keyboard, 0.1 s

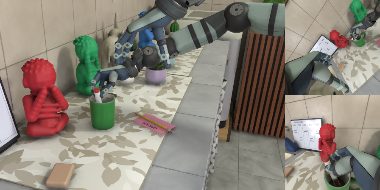R -123 345 801, -34 61 -71, -92 -7 38, 11, tips 13 27 104, 19 52 105, 5 50 105, -8 36 47. L 8 175 585, 0 100 0, 95 0 -30, 81, tips 13 10 103, 18 -89 104, 3 -89 105, -11 -90 102. Camera 1343, 1 40 92, 100 -3 0

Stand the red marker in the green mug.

R> x1 thumb 0 -4 1 index 0 3 1 middle 0 3 1
